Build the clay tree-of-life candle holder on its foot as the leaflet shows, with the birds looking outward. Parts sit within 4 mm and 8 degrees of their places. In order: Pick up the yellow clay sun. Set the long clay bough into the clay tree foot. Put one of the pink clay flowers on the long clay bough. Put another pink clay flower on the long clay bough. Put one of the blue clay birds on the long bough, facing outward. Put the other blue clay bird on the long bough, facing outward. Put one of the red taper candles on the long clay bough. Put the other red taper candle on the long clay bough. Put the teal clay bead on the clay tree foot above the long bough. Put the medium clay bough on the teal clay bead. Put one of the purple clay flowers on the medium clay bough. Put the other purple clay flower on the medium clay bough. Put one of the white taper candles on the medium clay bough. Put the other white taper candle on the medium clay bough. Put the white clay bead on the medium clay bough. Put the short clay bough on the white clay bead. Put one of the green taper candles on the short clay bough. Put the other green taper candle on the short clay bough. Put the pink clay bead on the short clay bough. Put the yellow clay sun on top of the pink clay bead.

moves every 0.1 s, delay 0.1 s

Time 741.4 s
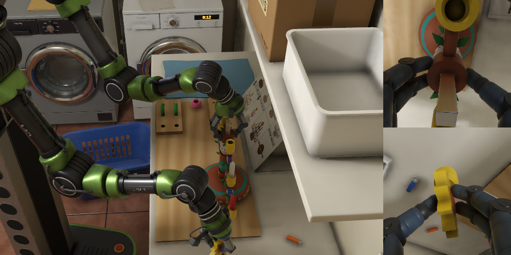C541 R519768429512599511429500571011t500486645i512512647m488515646e419730461 L529747519499600501600501506034t500526646i512475647m488475647e443725557

Lt500503499i500496500m500496500
Lt500508500i500493500m500492500
Lt500507500i500493500
L498498501
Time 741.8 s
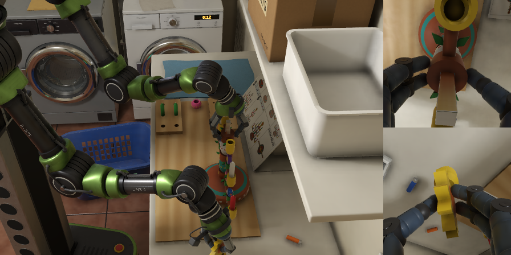C541 R519769429512599511429500571011t500486645i512512647m488515646e419730461 L529747519499600501600501506045t500532645i512470647m488469647e443725557

L499491501
L498483502500499500500
L497471504500495500500
L495464508500491500500
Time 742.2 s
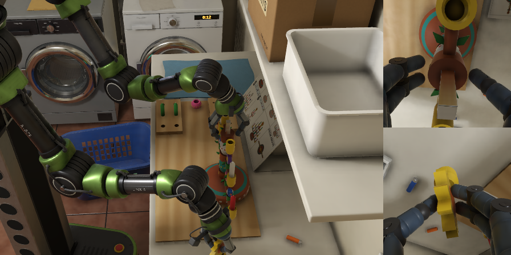C541 R519769429512599511429500571011t500486645i512512647m488515646e419730461 L529744519499600501600501506051t500534645i512466647m488466647e444724557

L490464517500487500500
L483471527500485500500
L476482538500482500500
L470492547500480500500
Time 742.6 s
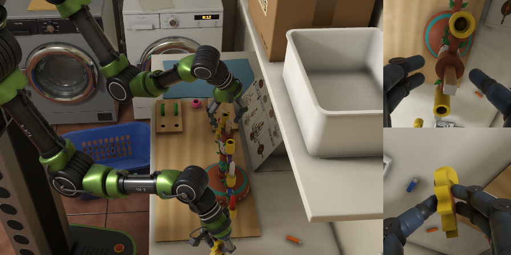C541 R519769429512599511429500571011t500486645i512512647m488515646e419730461 L526733525499600500598501520051t500535645i512466647m488466647e444724557

L466503554500478500500
L464511557500476500500
L463518558500476501500
L463522558501475501500
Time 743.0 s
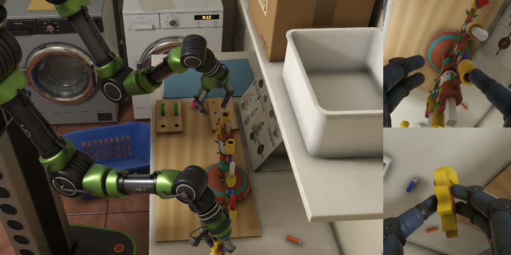C541 R519768429512599511429500571011t500486645i512512647m488515646e419730461 L516734541500600500590500543051t500535645i512466647m488466647e435730565

L463526558501475501500
L464528557501475500500
L464530556501475500500
L465532555501476500500
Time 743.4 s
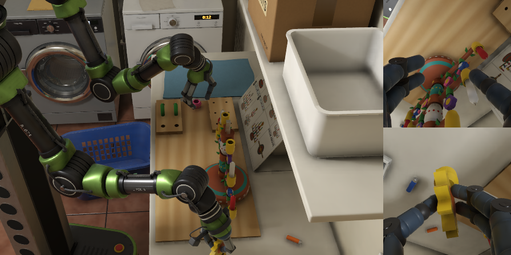C541 R519768429512599511429500571011t500486645i512512647m488515646e419730461 L504743560500600499575501566051t500535645i512466647m488466647e422736574

L465534554501476500500
L466535554500476500500
L466536553500475500500
L466537552501475500500
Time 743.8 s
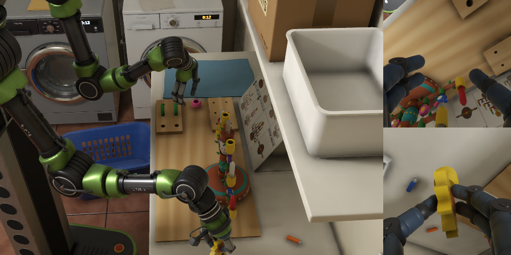C541 R519768429512599511429500571011t500486645i512512647m488515646e419730461 L493754577500600499554501584051t500535645i512466647m488466647e408738580

L466538552501476500500
L467539551501476500500
L467540550501476500500
Rt500519492m500480491 L468540549501476500500
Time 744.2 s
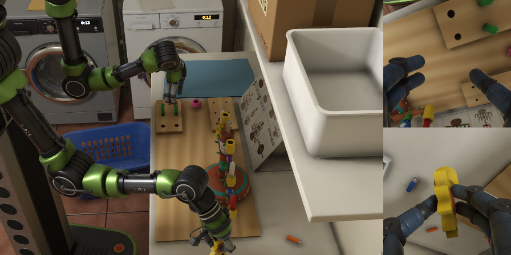C541 R519768429512599511429500571011t500486645i512512647m488515646e419730461 L483766594500600499530501596051t500535645i512466647m488466647e395739582

L469541548501477500500
L471539545501478500500
L475533537501482500500
L481525528501486500500
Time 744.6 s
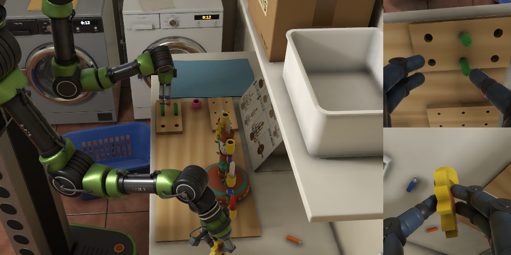C541 R519768429512599511429500571011t500485645i512512647m488515646e419730461 L474779609500600500504500600051t500535645i512466647m488466647e388738580

L488514517
L494507508
hold
hold
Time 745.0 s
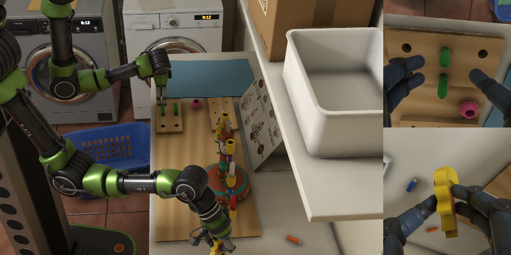C541 R519768429512599511429500571011t500485645i512512647m488515646e419730461 L470784615500600500495500600051t500535645i512466647m488466647e387738579

hold
hold
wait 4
L499508499t500492500i500508500m500509500
L499516499499499500500t500489500i500512500m500512500
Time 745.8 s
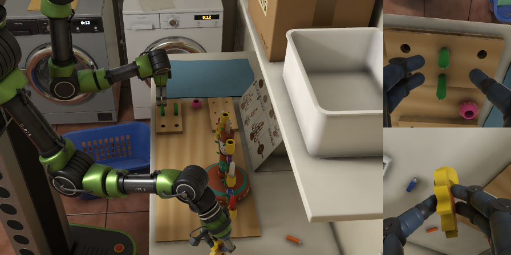C541 R519768429512599511429500571011t500485645i512512647m488515646e419730461 L470785615500600500495500600048t500533645i512467647m488468647e387738579

L499524499t500489500i500512500m500511500
L499525499t500495499i500504499m500504499
L499521500t500498500i500502500m500503500
L499515500t500496499i500503499m500504499
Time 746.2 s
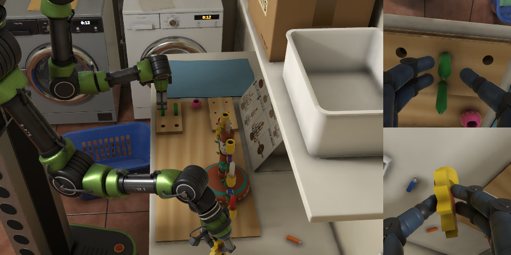C541 R519768429512599511429500571011t500485645i512512647m488515646e419730461 L470792614500600499494500600029t500523645i512477646m488477646e387738579

L499508500t500490497i500509498m500509498
Lt500499500i500501500m500501500
Lt500495499i500504499m500505499
Lt500505502i500497501m500496501
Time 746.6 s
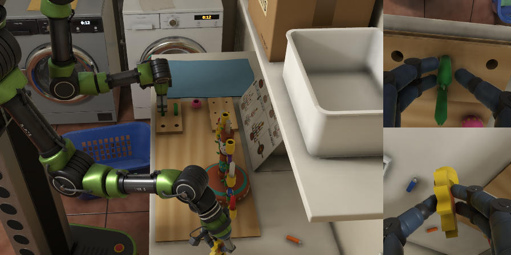C541 R519768429512599511429500571011t500485645i512512647m488515646e419730461 L470794614500600500494500600019t500518644i512482645m488482646e387738579

Li500497501
hold
Lt500497501i500503501m500503501
hold
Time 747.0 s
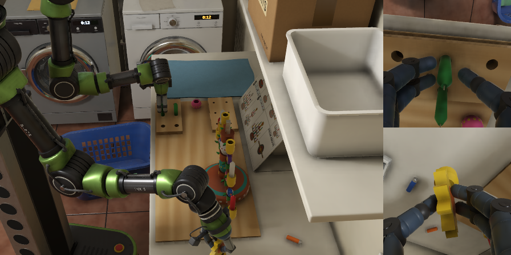C541 R519768429512599511429500571011t500485645i512512647m488515646e419730461 L470794614500600500494500600024t500521645i512480646m488480646e387738579

Li500505500m500505500
Lt500495500i500505500m500506500
Lt500495500i500505500m500505500
Lt500495500i500505500m500505500
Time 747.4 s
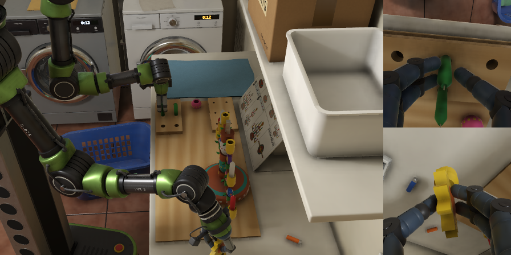C541 R519768429512599511429500571011t500485645i512512647m488515646e419730461 L470794614500600500494500600011t500515646i512486647m488487647e387738579

Lt500495500i500505500m500506500
Lt500499500i500506500m500506500
Lt500497499i500503499m500502499
Lt500493496i500504497m500504497
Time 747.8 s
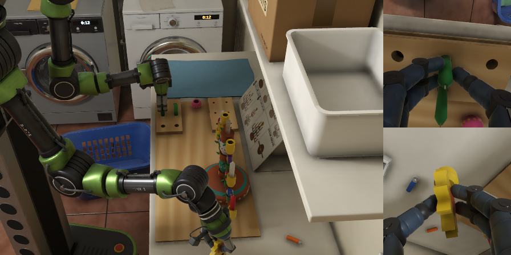C541 R519768429512599511429500571011t500485645i512512647m488515646e419730461 L470794614500600500494500600007t500514646i512489647m488490648e387738579

Lt500488494i500506496m500506496
Lt500489495
L499495500t500491496i500508497
L499487500t500492497
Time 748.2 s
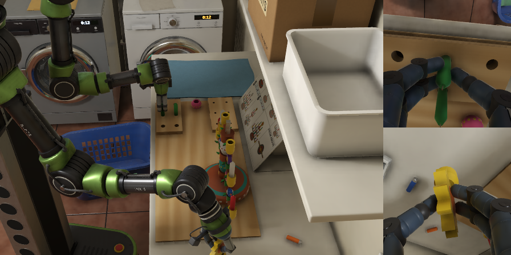C541 R519768429511599511429500571011t500485645i512512647m488515646e419730461 L470794614500600499494501600005t500511644i512488646m488490646e387738579

Rt500519492i500483492m500480490 L499480500500501499500
L499475499
L503473494500504499500
L508472484500507498500
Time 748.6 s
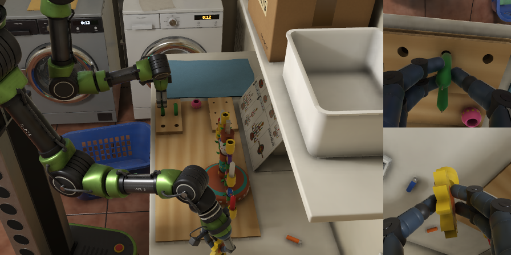C541 R519768429512599511429500571011t500485646i512512646m488514646e419730461 L470787614501600500495501600005t500511645i512488646m488490646e386738579

L515471472500512497500
L520468460499515495500
L524465452499518495500
L525463447499519495500
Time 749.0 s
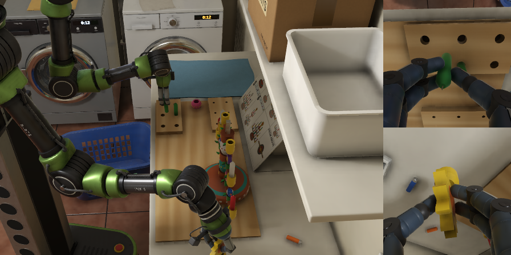C541 R519768429511599511429500571011t500485646i512512646m488514646e419730461 L476777603505600499510500599005t500511645i512488646m488490646e387738581

L526463446499520495500
L526463445499520496500
L525463444499520496500
L525462444500519497500
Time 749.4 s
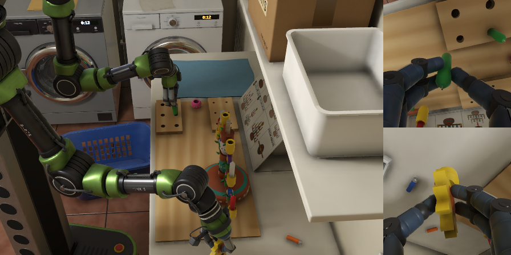C541 R519768429512599511429500571011t500485646i512512646m488514646e419730461 L485766585509600498532499595005t500511645i512488646m488490646e394739583

L524463444500519497500
L524463444500519498500
L524463444500518498500
L525462444501518498500
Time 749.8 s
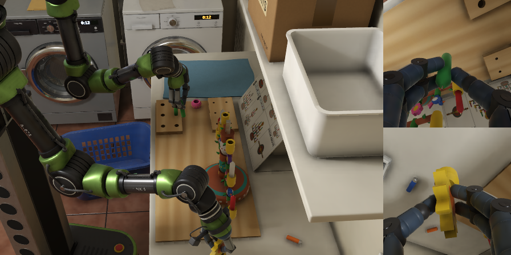C541 R519768429512599511429500571011t500485646i512512646m488514646e419730461 L493754567511599497551497586005t500511645i512488646m488490646e406739580

L525463444501518499500
L526463444501517500500
L527464444501517501500
L528464444501517501500
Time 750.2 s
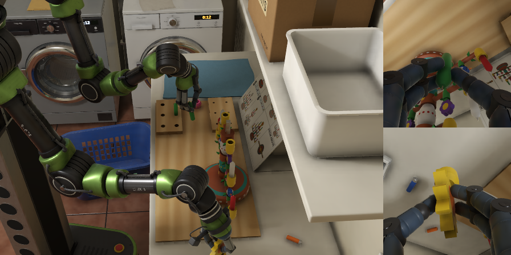C541 R519768429512599511429500571011t500485646i512512646m488514646e419730461 L502742549511599496567496575005t500511645i512488646m488490646e421736571

L528465445501517502500
L529467445502516502500
L531468445502516503500
L532470444501515503500
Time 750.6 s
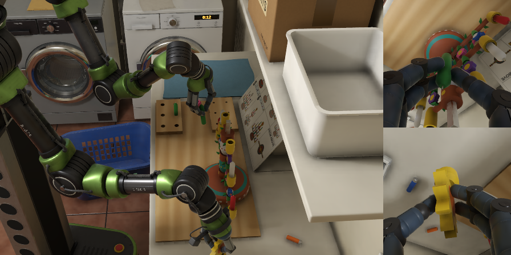C541 R519768429512599511429500571011t500485646i512512646m488514646e419730461 L512732531507600497579496561005t500511645i512488646m488490646e436729559

L534472444501515504500
L535475445501515504500
L535479449501514505500
L532485455500511505500
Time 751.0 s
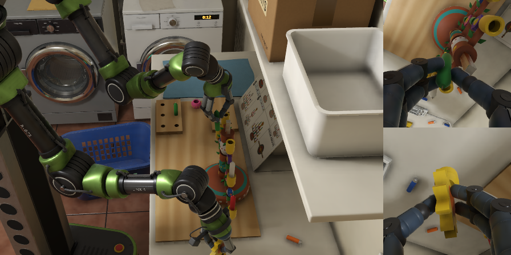C541 R519769429512599511429500571011t500485646i512512646m488514646e419730461 L523724512501600498588500547005t500511645i512488646m488490646e449717547

L526493467500509504500
L516501479
L508505490
L502504497499501500500
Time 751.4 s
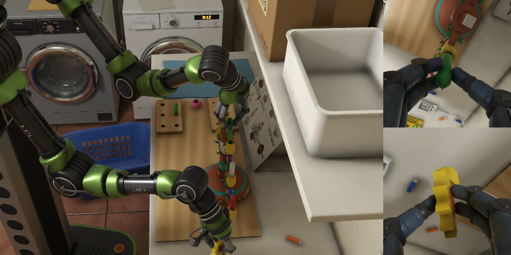C541 R519769429512599511429500571011t500485646i512512646m488514646e419730461 L530723503497600499592503540005t500511645i512488646m488490646e455710541

hold
hold
hold
hold
hold
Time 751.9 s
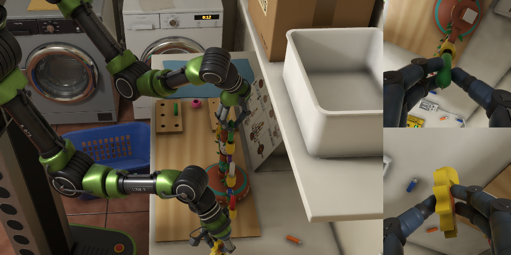C541 R519769429512599511429500571011t500485646i512512646m488514646e419730461 L531723503497600498592503540005t500511645i512488646m488490646e455710541

L499499502
hold
L499499503
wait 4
L499501501501500501500
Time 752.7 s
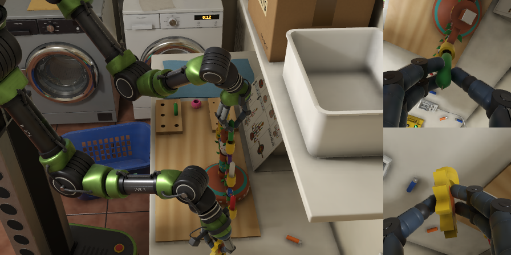C541 R519769429512599511429500571011t500485646i512512646m488514646e419730461 L531723503497600498592503540005t500511645i512488646m488490646e455710542

L500503501501500502500
L500505500
L500506501
L499506501
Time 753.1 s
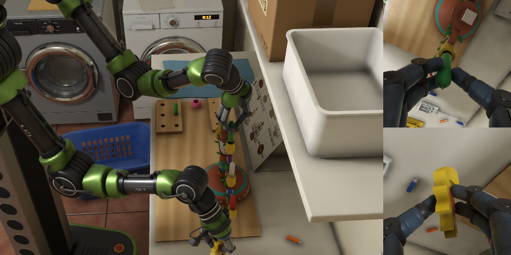C541 R519769429512599511429500571011t500485646i512512646m488514646e419730461 L531725503496600499592504540005t500511645i512488646m488490646e455710541

L499507502
L498507501
L499507501
L499507501
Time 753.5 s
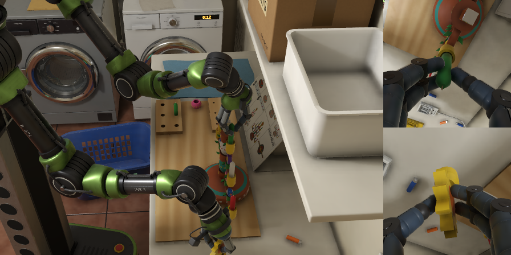C541 R519768429512599511429500571011t500485646i512512646m488514646e419730461 L531727503495600499592504540005t500511645i512488646m488490646e455710542

L499507501
L499507502
L498506502t500493498i500509497
L498504502
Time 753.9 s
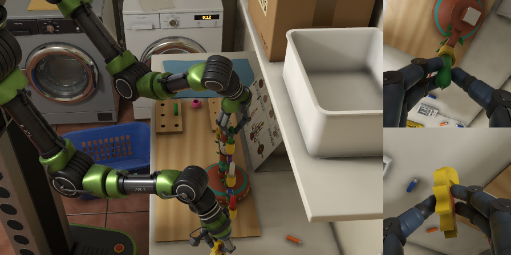C541 R519769429512599511429500571011t500485646i512512646m488514646e419730461 L531730503495600500592504540005t500512645i512489646m488490646e454711542

hold
L499500501
hold
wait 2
Lt500496498i500504498m500503499
